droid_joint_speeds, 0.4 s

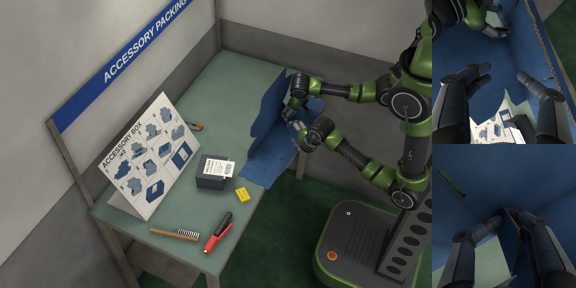R joints -17 7 88 -23 -101 -47, 530 -105 838, 31 22 -93, 36 87 32, 0, tips 0 -10 141, 12 7 145, -12 3 145. L joints -14 -20 124 4 -85 -30, 445 66 953, 66 -55 -51, -31 42 -86, 44, tips 0 31 146, 12 -30 146, -12 -30 147. Torso joints 702. Base. Camera 114 1199 2259, 34 -55 -76, -88 -47 -5

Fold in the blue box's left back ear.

[0.00, 0.00, 0.00, 0.00, 0.00, 0.00, 1.00, 0.000, 0.000, 0.000, 0.000, 0.000, 0.000, 0.000, 0.000, 0.000, 0.94, 0.45, -0.44, 0.62, -0.12, -1.83, 0.65, 0.000, 0.000, 0.000, 0.000, 0.000, 0.000, 0.000, 0.000, 0.000, 0.000, 0.000, 0.000, 0.000]
